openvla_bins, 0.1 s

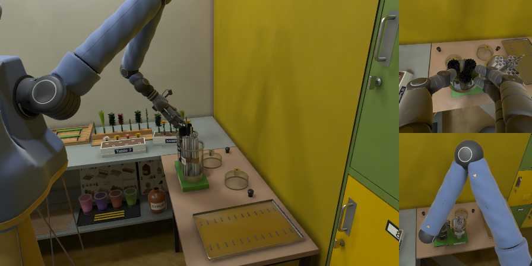R -100 -63 1526, 69 65 31, 5 39 -92, 40, tips 0 -32 177, 15 31 178, -15 30 178. Base. Camera 1603, -2 -92 -39

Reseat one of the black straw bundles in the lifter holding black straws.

128 130 130 128 128 128 66 128 128 128 128 128 128 128 128 128 128 128 128
